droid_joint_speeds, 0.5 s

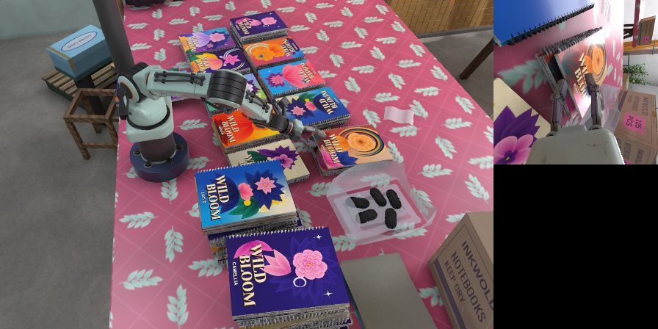R joints 50 66 44 122 5 -46 46, 459 -59 59, 81 1 -58, 58 0 81, 31. Camera 127 -778 847, 11 64 -76, 98 -19 -2

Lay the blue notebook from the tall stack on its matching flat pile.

[0.09, -0.14, 0.02, 0.24, -0.01, -0.08, 0.04, 0.50]
